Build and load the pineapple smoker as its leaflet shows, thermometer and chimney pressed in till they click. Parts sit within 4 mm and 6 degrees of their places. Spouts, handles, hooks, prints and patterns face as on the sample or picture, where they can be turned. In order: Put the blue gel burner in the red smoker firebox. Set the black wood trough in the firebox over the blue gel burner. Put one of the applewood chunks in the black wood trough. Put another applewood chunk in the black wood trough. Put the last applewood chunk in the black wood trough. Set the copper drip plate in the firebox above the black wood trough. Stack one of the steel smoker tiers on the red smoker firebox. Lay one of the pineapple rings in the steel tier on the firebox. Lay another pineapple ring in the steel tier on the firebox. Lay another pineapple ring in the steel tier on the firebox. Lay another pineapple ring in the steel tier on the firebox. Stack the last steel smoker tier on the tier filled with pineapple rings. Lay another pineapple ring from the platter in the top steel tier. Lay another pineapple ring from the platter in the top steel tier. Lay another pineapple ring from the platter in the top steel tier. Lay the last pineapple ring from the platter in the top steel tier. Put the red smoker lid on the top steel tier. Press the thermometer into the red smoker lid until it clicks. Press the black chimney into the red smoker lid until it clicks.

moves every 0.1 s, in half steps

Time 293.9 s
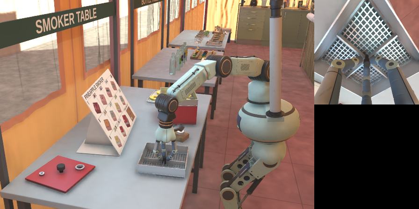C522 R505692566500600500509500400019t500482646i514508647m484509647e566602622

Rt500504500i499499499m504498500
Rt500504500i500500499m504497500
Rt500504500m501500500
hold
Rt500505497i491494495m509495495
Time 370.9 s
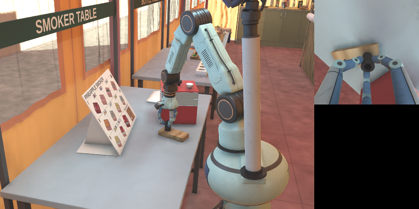C522 R512683636500600500474500597027t500483646i519511646m479512646e533548592

hold
R500496500m519488490
R500488500
R500478500
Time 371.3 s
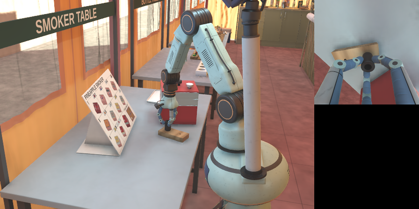C522 R512682636500600500474500597026t500483646i519511646m479512646e534548592

R500470500
R501458503
R501444507
R502422514
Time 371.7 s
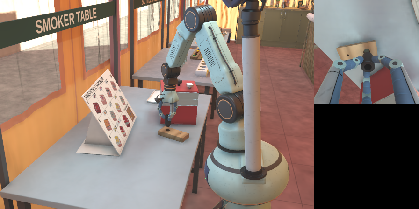C522 R512673637500600500474500597026t500483646i519511646m479512646e537543587

R502406523
R501396538t500516492i481489490m521487489
R501396552t500518491i479487488m523485487
R502402563t500520489i477486486m525484485
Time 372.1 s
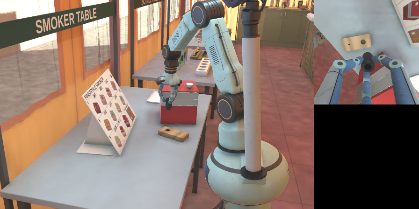C522 R513651645499600500474500597026t500483646i519512646m479512646e543538580

R503406575t500521489i476485485m527484484
R504416582
R504428591500500500500
R503460604
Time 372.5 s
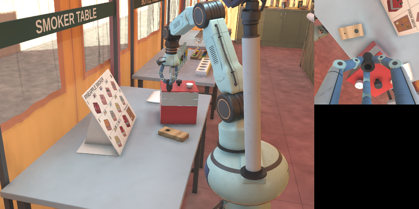C522 R513633662499600500474500597026t500483646i519511646m479512646e544541586

R503486617
R504502620
R505504614
R504502602501500503500
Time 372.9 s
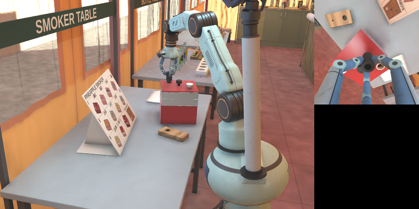C522 R514631687500600499474501597026t500483646i519511646m479512646e542555606

R503500586
R503500571
R502502555
R500502531
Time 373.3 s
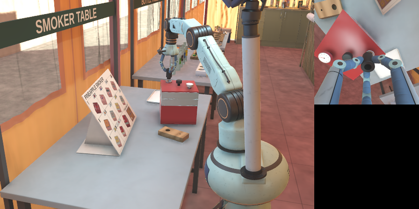C522 R515631703498600499474501597026t500483646i519511646m479512646e542571621

R500500513
R500498504
hold
R499500502
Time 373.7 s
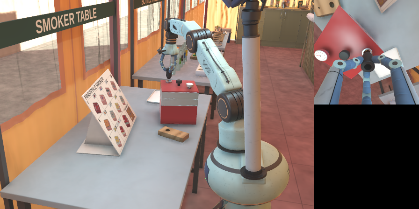C522 R515631705498600499474500597026t500483646i519511646m479512646e542573622

hold
hold
hold
R500512500500500496500t500523487i473484483m529482481
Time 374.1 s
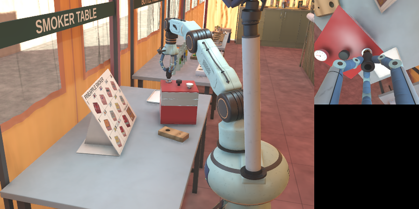C522 R515631705499600500474500597026t500483646i519511646m479512646e542573623

R498526499i473483482
R498528499499500497500t500524486m529481480
R499520497t500522488i476485484m527483483
R500516500t500517491i481488489m522486488
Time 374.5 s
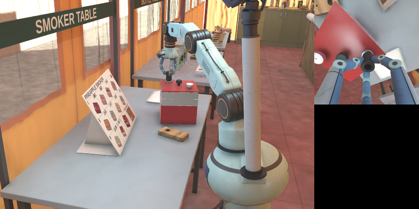C522 R515636705501600499474501597026t500483646i518511646m479512646e541574623

R500512500
R500512500
R500516500t499519490i480487488m523486486
R499520502t499521489i477485486m526484484
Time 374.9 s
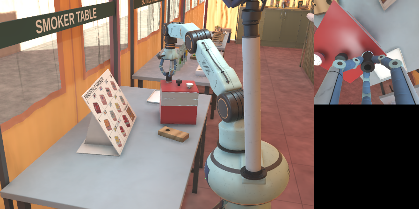C522 R515638705501600500474501597026t500483646i519511645m479511646e541574622

R499522502t499523488i475484484m529483482
R499524502t499524486i473483482m530483481
R499528502
hold
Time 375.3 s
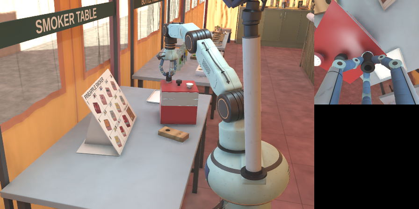C522 R515638704501600500474500597025t500484646i518511645m479512646e541574622

hold
R498516504t500518491i479487488m523487488
R499504502t500506497i492495497m508495497
R499502502498500499500t500499500i501500500m499500500
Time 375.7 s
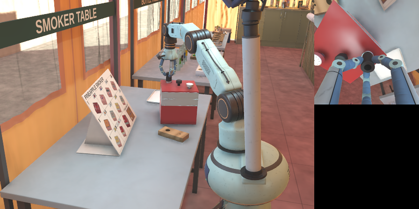C522 R515638705501600499474501597027t500482646i519512645m478512646e541574622

R499500502t500497500i502501500m498502500
R499494502t500496500i504503500m497503500
R499486502t500480499i516509500m486509500
R500466500t500476500i517509501m484509501
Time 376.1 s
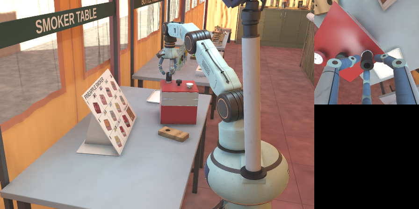C522 R515635705501600499474501597050t500469646i528517646m470517646e541574623

R504448497t500483500i511506501m490506500
R518434486t500495500m497502500
R533428474
R539434466
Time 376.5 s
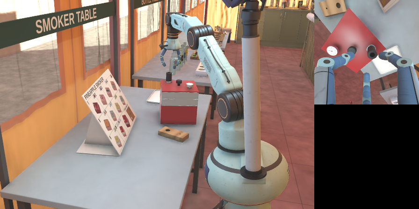C522 R519621701501600499474501597067t500458646i535521647m464521647e543569620

R540446464
R534460472
R526470479
R514486489
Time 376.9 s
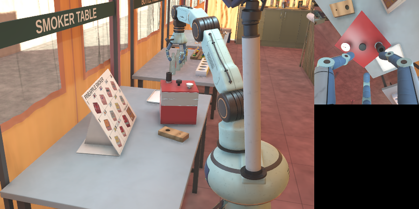C522 R526613696501600499474501597067t500458646i536521647m464521647e547558613

R504496495
hold
hold
R500500500
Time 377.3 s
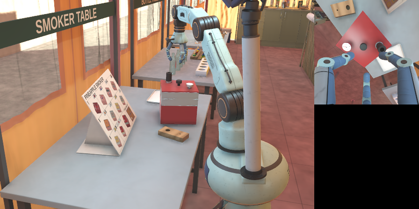C522 R526613695501600499474501597067t500458646i536521647m464521647e547558612

hold
hold
hold
hold
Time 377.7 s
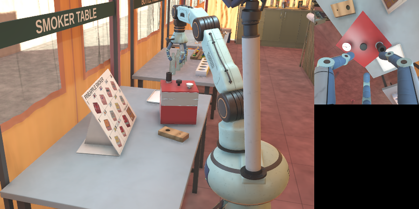C522 R526613695501600499474501597067t500458646i536521647m464521647e547558612

hold
hold
hold
hold
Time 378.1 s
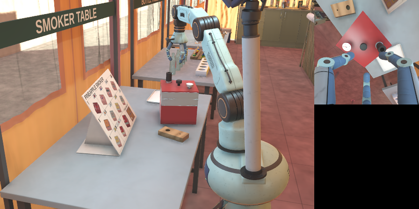C522 R526613695501600499474501597067t500458646i536521647m464521647e547558612

done
